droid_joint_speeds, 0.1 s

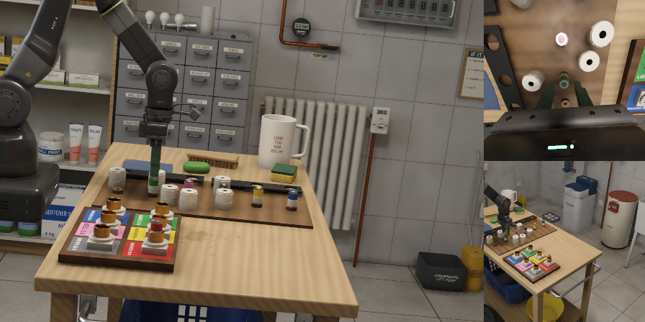R joints -3 29 110 0 41 3, 426 -50 930, 1 0 -100, 0 -100 0, 40. Torso joints 476. Base. Camera 502 -1957 1447, 7 97 -24, 99 -4 10

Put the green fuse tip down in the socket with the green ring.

[0.00, 0.14, 0.03, 0.00, -0.17, 0.00, 0.64, 0.000, 0.000, 0.000, 0.00]
